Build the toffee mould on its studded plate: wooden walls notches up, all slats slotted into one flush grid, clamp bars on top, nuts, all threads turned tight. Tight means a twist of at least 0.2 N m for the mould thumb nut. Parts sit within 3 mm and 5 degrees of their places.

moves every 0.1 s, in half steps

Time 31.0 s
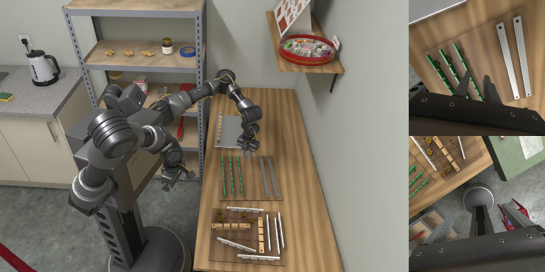C541 R466731439500600500461500408110e437621397 L552787537500600500582500442029e522696585

hold
R500500500
hold
hold
hold
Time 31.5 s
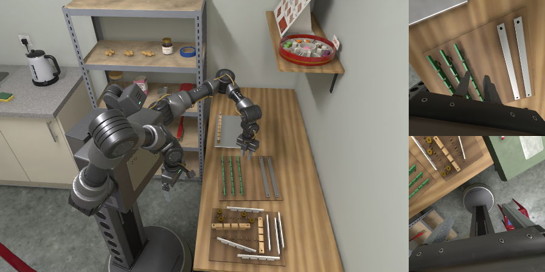C541 R466731439500600500461500408110e437621397 L552787538500600500582500442029e522696585

L501500482501514498500
L501500459501530498500
L504500435504546498500
L505502421505554496500
L507502411503564495500
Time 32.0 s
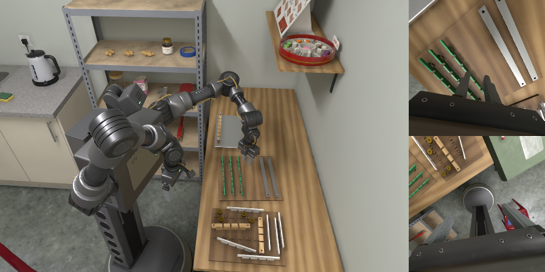C541 R466731440500600500461500408110e437621397 L553787526502600502562500422029e528695576

L505502405503570495500
L507502402501572494500e533484413
L507502402501570491500e528486414
L507500402501570491500
L506500401500570493500
